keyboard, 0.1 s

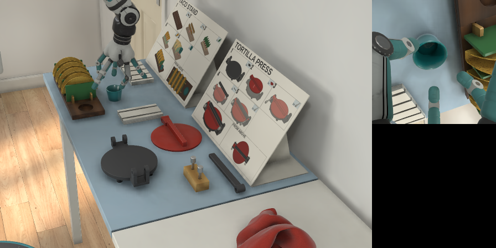R -229 841 1698, -21 98 5, -66 -18 73, 71, tips 0 -44 147, 112 -36 130, 25 35 146, -25 35 147, -108 -35 134. Base. Camera 921, 1 51 86, 100 -3 0

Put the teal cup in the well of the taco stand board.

> z3
